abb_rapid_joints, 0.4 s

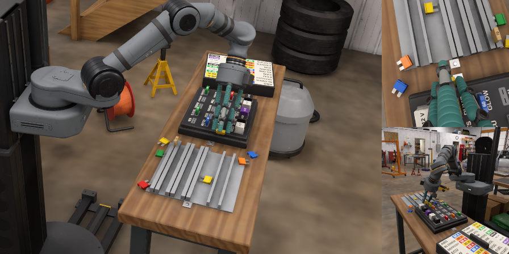R joints 12 -42 47 72 -57 102 76, 579 38 68, -8 -55 -83, -92 -28 27, 35. Torso joints 732. Base. Camera 499 -1274 927, -1 83 -55, 99 8 11
MoveAbsJ [11.6,-42.4,46.6,72.4,-57.1,101.9,76.1], vmax, fine, tool0;
g_MoveTo 35.1;
Set_torso [732.1];
Set_base [0.0,0.0,0.0];

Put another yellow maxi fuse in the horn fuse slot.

MoveAbsJ [12.5,-43.5,44.5,69.0,-55.3,104.7,71.6], vmax, fine, tool0;
g_MoveTo 31.4;
Set_base [0.0,0.1,0.0];
